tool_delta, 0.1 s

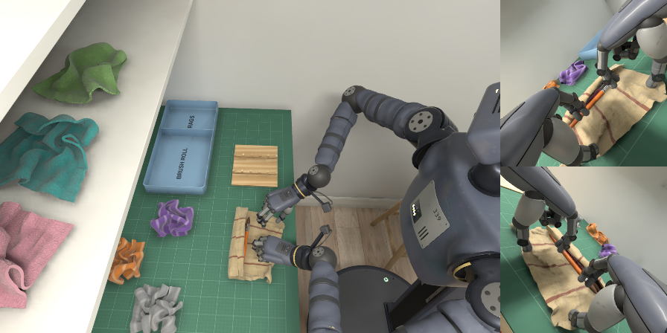R 70 1028 598, -32 94 -13, -87 -34 -36, 45, tips 15 17 124, 24 77 125, 7 77 125, -10 40 66, -22 39 60. L 54 1028 485, -30 94 16, 83 34 -44, 45, tips 15 -17 125, 24 -77 125, 6 -77 126, -10 -40 66, -21 -39 60. Base. Camera 1840, 0 78 63, 100 0 0

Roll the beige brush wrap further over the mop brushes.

R500499504500500500501t500500500i500499500r500500500l500500500 L500502504500500500501t500500500i500501500m500501500r500499499l500500500 B500500500
